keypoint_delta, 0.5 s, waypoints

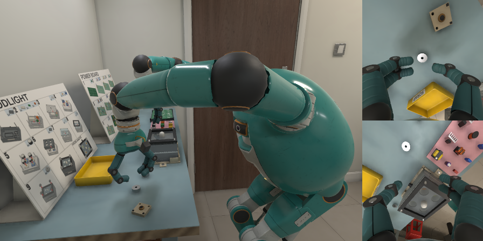R -146 249 830, 2 100 0, 72 -1 69, 76, tips 0 -52 146, 12 41 144, -12 41 144. L -143 320 525, 0 100 0, -75 1 -66, 33, tips 0 26 130, 12 -24 131, -12 -24 130. Base. Camera 365, -1 28 96, 100 3 0

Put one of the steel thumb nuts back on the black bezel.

R431515573567499502427502498t500521483i500486487m500486487 L500500500503500503497500497t500500500i500500500m500500500 B499500500
